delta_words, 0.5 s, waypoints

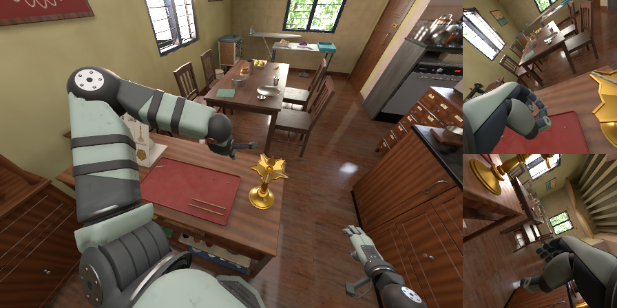R 406 597 149, 24 90 35, 0 -36 93, 52, tips 13 7 104, 18 71 105, 4 71 105, -11 72 102. L 9 441 415, 23 97 4, 15 0 -99, 0, tips 14 -31 90, 16 -44 92, 6 -36 57, -8 -35 51. Base. Head 33 46. Camera 1548, 0 72 69, 100 0 0

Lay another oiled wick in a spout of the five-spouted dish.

R right 1 close 1t500500500i500500499r500500500 L right 85 up 4 near 36 cw 11t500498499i500502499m500499499r500501499 B500500500
